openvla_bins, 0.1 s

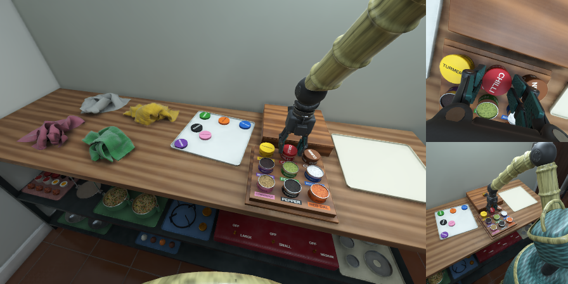R 294 20 715, 1 75 66, 97 15 -18, 56. Base. Head 1 41. Camera 1382, 0 -75 -66

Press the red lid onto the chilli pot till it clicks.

127 129 129 128 128 128 106 128 128 128 128 128
